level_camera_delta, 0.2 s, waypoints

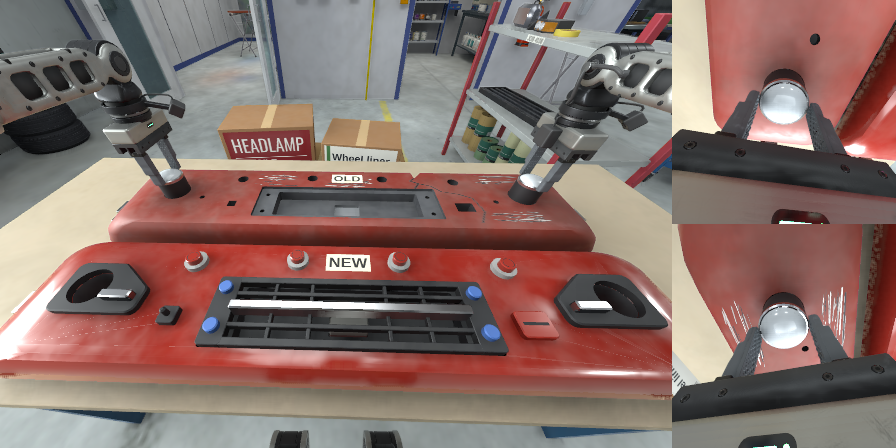R 446 294 440, 0 100 0, -2 0 -100, 57. L -391 293 463, 0 100 0, -3 0 -100, 57. Base. Head 0 45. Camera 349, 0 71 71, 100 0 0

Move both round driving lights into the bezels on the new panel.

R500476497500500501490 L500476497500499501490 B500500500
